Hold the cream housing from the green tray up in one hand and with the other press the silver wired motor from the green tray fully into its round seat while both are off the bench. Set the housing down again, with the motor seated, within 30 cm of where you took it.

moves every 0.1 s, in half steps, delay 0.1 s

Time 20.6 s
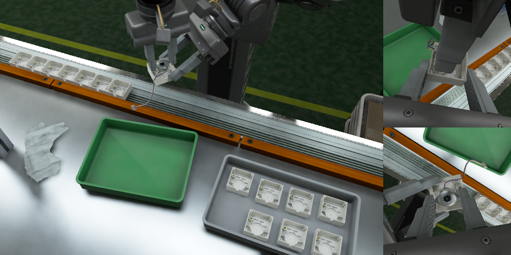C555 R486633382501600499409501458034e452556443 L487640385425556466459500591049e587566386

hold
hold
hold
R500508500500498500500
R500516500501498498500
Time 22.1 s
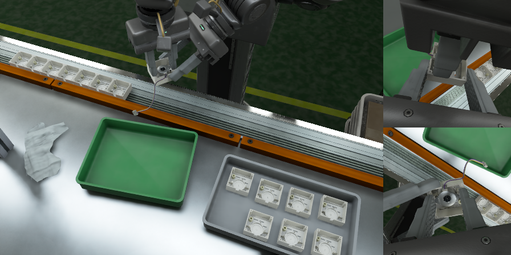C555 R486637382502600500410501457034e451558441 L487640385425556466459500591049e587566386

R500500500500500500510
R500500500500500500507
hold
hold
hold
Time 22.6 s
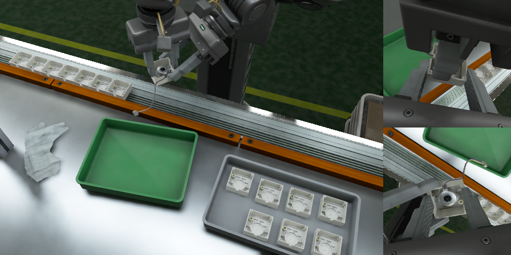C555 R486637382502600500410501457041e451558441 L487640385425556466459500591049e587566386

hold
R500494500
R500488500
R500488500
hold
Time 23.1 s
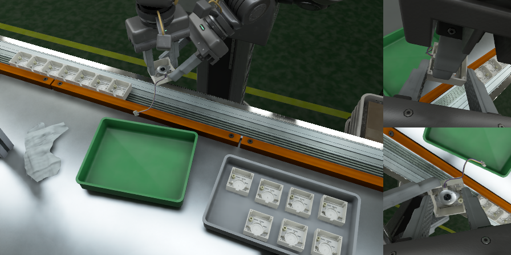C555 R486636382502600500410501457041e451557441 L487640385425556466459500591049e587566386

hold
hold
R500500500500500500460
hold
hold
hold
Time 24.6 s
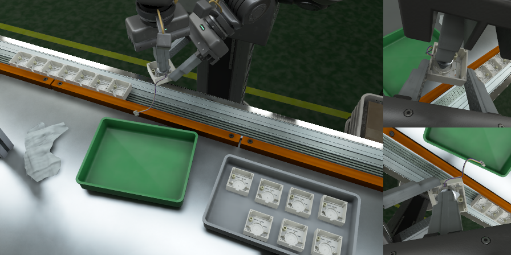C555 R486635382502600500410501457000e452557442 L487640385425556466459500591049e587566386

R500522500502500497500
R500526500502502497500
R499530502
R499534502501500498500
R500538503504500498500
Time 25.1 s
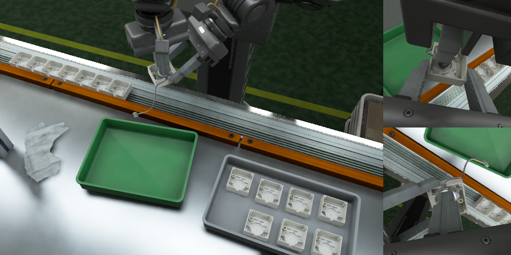C555 R486638382504600501409504458000e449559440 L488642385426559467459500591049e586566386

R500542503
R499546502504500498500
R500546503503500500500
R500538503
hold
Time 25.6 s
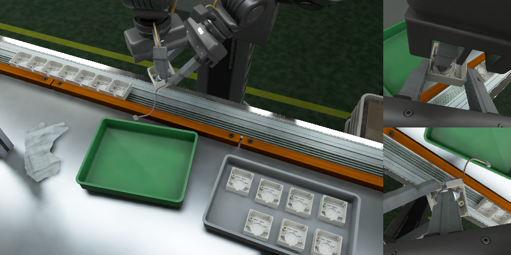C555 R486642382506600502409507459000e446561438 L487643385427560467459499591050e586566385

hold
hold
R500520503500500503500
R500508503499500504500
R500494503498500506500
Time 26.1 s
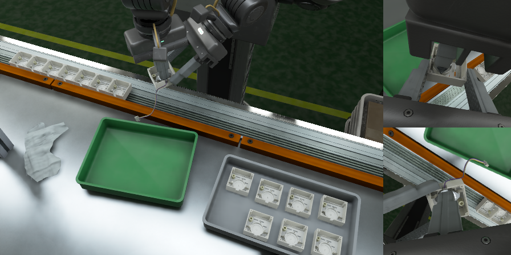C555 R486641382506600502409506459000e446560438 L487642385427560467459499591049e586566385

R502480504498500506500
R503470502498500506500
R502462501498500503500
R500462500
R497470500499500502500
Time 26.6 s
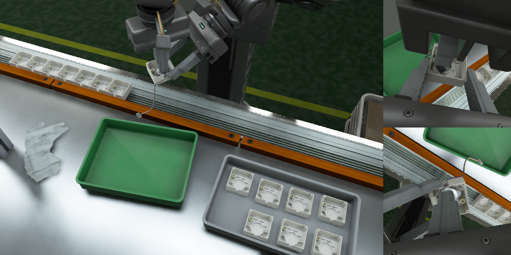C555 R486635382502600500409502459000e451557441 L487639385424555466459500591049e587566386

R499484502
hold
hold
hold
hold
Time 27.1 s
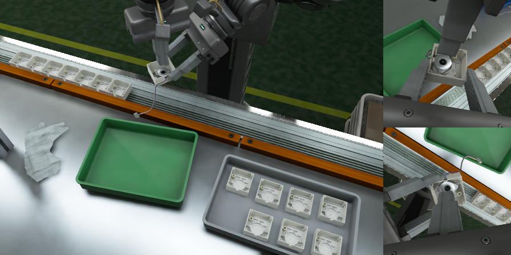C555 R486631382501600499409501459000e453556443 L487640385425556466459500591049e587566386

hold
L502500501499500504500
L500500500497500508500
L500500500496500509500
L500500500497500508500
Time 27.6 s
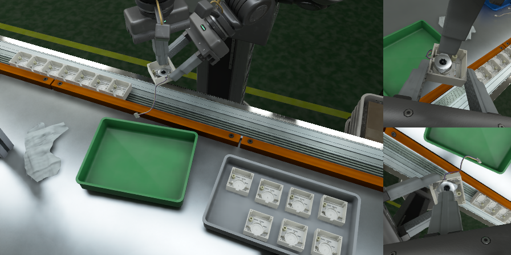C555 R486631382501600499409501459000e453556443 L488640385423554466459500591049e588567385

hold
hold
L499500502
hold
hold
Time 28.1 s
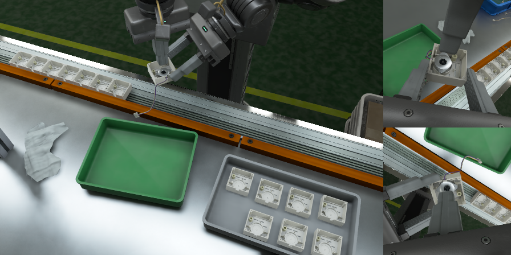C555 R486631382501600499409501459000e453556443 L488640385421551465459499591049e588568384

hold
R500514500e498500499 L500500500500500500490
R498526499
R498536499503500500500
R498536499
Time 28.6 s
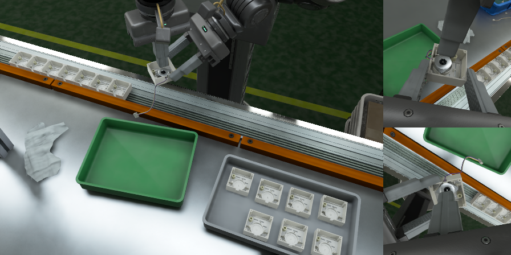C555 R486634382501600500409501459000e452556443 L487640385422551465459499591049e587568384

R500530500502500497500
R500524500502500497500
R499522502503500495500
R499526502
R499530502503500495500
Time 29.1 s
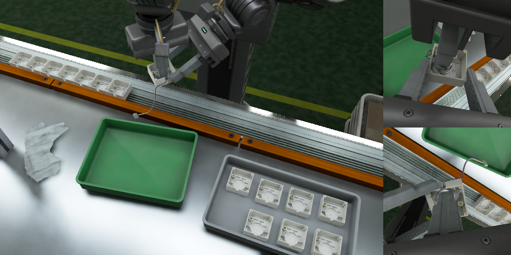C555 R486640382503600502409504459000e449559439 L487641385422553466459499591049e587568384

R500532500505500496500
R499534502
R499536502504500498500
R499534502
R499532502
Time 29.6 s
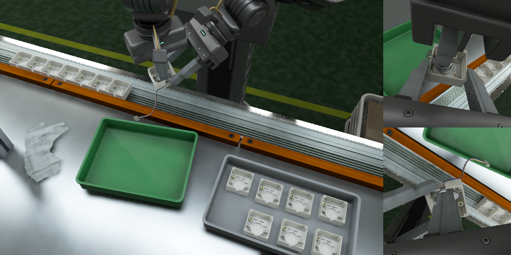C555 R486642382506600503409507459000e447561438 L488643385424556467459499591049e586568383

hold
hold
hold
R499518502500500503500
R499506502499500504500
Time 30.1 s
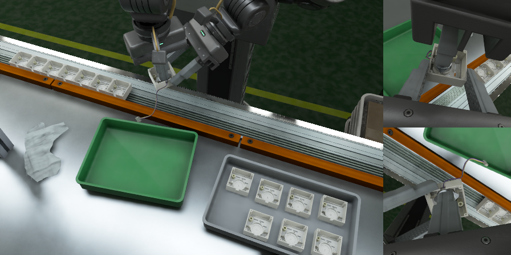C555 R486643382507600504409508459000e446561437 L488643385424556467459499591049e586568383

R499490502497500508500
R500478503497500508500
R502466501495500507500
R502458501
R500460500
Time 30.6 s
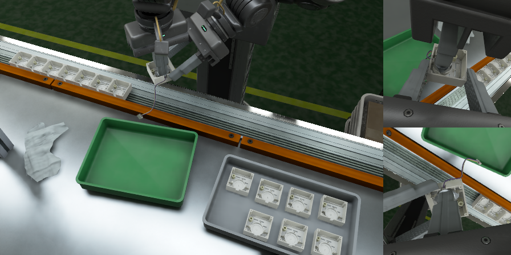C555 R485638382502600501409502459000e451558441 L487639385421551465459499591049e588568384

R500470500
R500484500
hold
hold
hold
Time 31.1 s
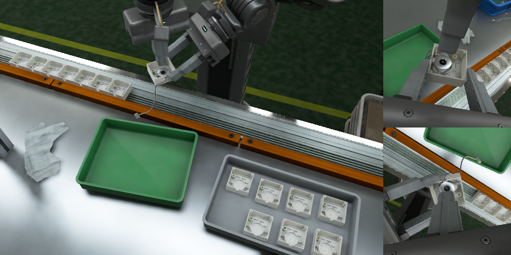C555 R486631382502600501409502459000e453556443 L487640385421551465459499591049e587568384

hold
R488496496 L496500485500504500500
R474490489 L491502464500508500500
R453484477 L484506432500514500500
R437480468 L477508411500520500500
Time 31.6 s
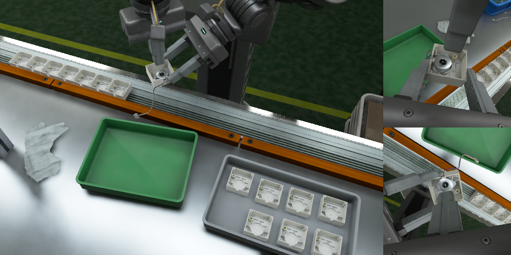C555 R483630382502600500409502459000e453555443 L486640382421551467461500592049e590572380

R431476466 L475508397499524502500e551598448
R436478472 L474506394499524502500e535580461
R454484482499500502500 L473506396499524502500e515566469
R471490489 L472510400499524502500e497556473
R486494495 L472524404499522502500e481552475
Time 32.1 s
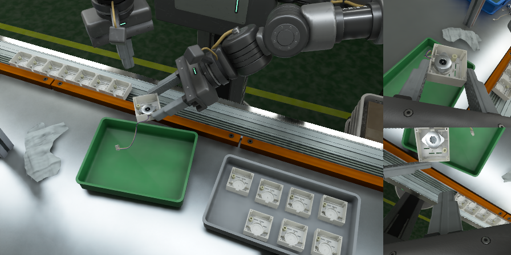C555 R469626375502600500409502459000e452555443 L480642359416551482479499598049e600593369

L475542414499520504500e472554473
L480570445500514503500
L484590477499506502500
L480598508
L472590527
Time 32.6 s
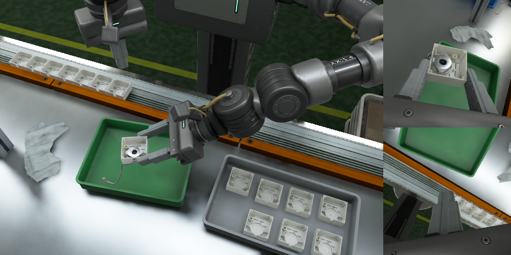C555 R467625374501600500409501459000e452555443 L474655342414550495494499600049e594607363

L460578543500500500500
L456566549
L457554548
L464548538e460526494
L478542524e473522496
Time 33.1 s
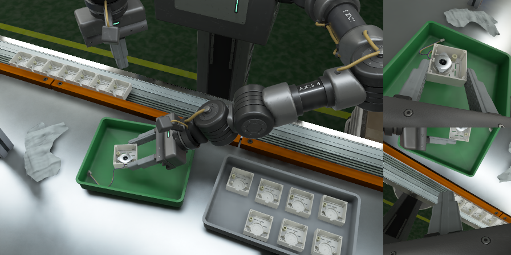C555 R467625374501600500409501459000e452555443 L465674351414550494493500600049e585618359

L489536512
L498528503
L499522502
hold
L500504500
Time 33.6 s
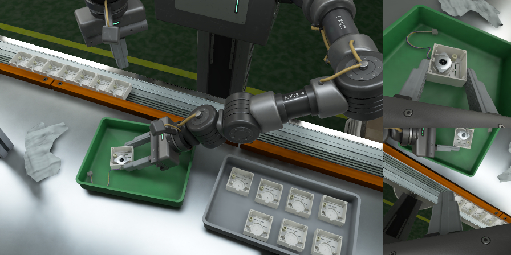C555 R467625374501600500409501459000e452556443 L462682354414550495493500600049e581623358

hold
hold
hold
L500502500500500500510
hold
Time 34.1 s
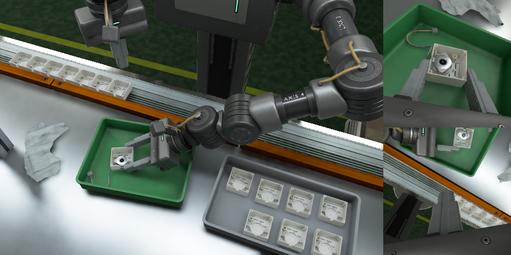C555 R467625374501600500409501459000e452556443 L462683354413550495493500600049e581624358

hold
hold
hold
hold
R500500500500500500540 L506486502
R500500500500500500540 L513472502
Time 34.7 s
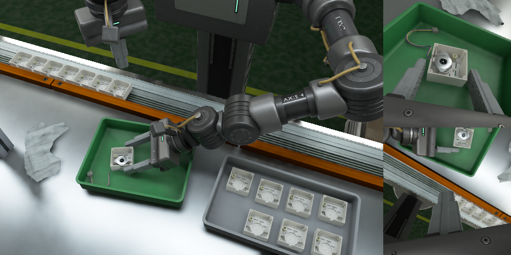C555 R467625374501600500409501459000e452556443 L462683354413550494493500600059e581624358

R500500500500500500540 L523448502
R502500501500500500533 L529434503
L532426503
L529430503e532446513
L520446502
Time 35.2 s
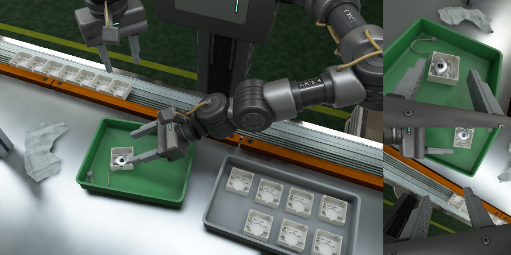C555 R467625374501600500409501459045e452556443 L468671355413550494493500600059e588616360

L514466500
L506486502
hold
hold
hold
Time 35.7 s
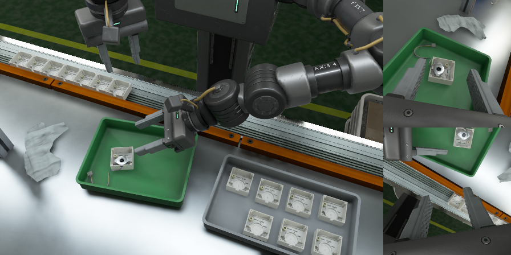C555 R467625374501600500409501459045e452555443 L471663355413550494493500600059e592610361

hold
hold
hold
hold
hold
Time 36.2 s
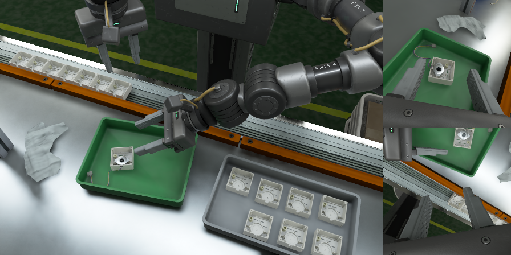C555 R467625374501600500409501459045e452555443 L471663355413550494493500600059e592610361

L500498500
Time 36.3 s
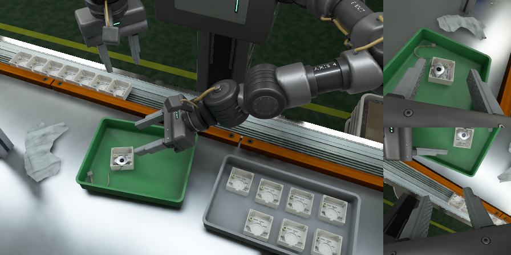C555 R467625374501600500409501459045e452555443 L471663355413550494493500600059e592610361

hold
hold
L500500500
done
